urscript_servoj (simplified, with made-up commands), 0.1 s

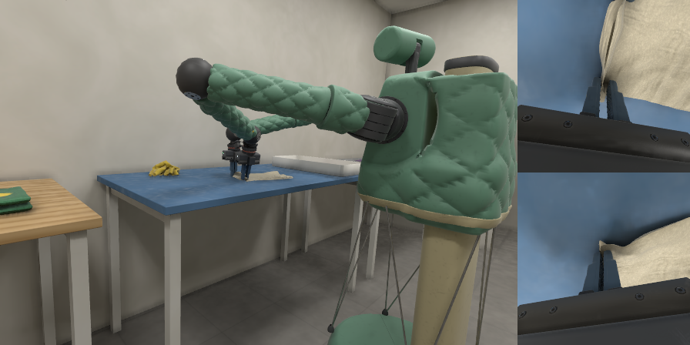R joints 97 5 -107 79 101 -75 -97, 802 203 817, -1 0 -100, -20 -98 0, 3. L joints 109 53 -120 123 -101 64 -120, 686 227 819, 22 -5 -97, -20 -98 0, 11. Torso joints 545. Base. Camera -354 1129 1040, 72 -68 -14, -69 -73 4
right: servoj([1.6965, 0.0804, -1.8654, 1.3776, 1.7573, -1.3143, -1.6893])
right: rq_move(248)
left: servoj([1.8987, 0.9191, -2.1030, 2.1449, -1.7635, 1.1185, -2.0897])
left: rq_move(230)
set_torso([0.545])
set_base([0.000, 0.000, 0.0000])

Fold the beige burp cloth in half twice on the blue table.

right: servoj([1.6940, 0.0782, -1.8621, 1.3507, 1.8108, -1.3281, -1.7252])
right: rq_move(242)
left: servoj([1.8993, 0.9192, -2.1026, 2.1450, -1.7625, 1.1190, -2.0898])
left: rq_move(242)
set_base([0.000, 0.000, -0.0002])
